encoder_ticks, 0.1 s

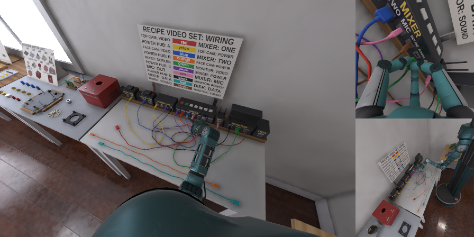R joints 42 18 93 36 -78 43, 554 -334 81, 66 -55 -50, -36 -83 43, 9, tips 0 -17 152, -3 -2 144, -16 9 152. Torso joints 693. Base. Head -18 50. Camera 104 -23 734, 61 -20 -76, -30 -95 0
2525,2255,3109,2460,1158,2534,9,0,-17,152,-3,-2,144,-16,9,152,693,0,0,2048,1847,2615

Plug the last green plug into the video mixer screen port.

2522,2267,3091,2457,1163,2538,0,0,-1,144,-7,-4,142,4,-2,140,693,0,0,2048,1847,2615
